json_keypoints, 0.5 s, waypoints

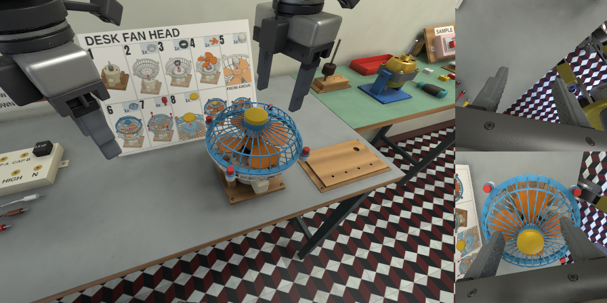R 435 -72 230, 0 1 -100, -81 -59 0, 72. L 313 190 227, 0 0 -100, -63 -78 0, 58. Base. Head 2 47. Camera 119 4 413, 68 3 -73, 4 -100 0
{"right": {"points": [434.9, -72.9, 350.5, 472.2, -45.3, 230.7, 398.0, -99.0, 230.3]}, "left": {"points": [312.9, 189.7, 347.4, 288.0, 159.6, 227.5, 337.2, 220.1, 227.4]}, "base": [0.0, 0.0, 0.000], "head": [0.042, 0.821]}

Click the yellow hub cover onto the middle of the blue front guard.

{"right": {"points": [472.6, -173.4, 372.7, 512.8, -144.7, 252.7, 432.9, -202.7, 252.7]}, "left": {"points": [312.8, 189.4, 347.4, 288.0, 159.4, 227.4, 337.3, 219.8, 227.5]}, "base": [-0.1, 0.0, 0.000], "head": [0.039, 0.821]}
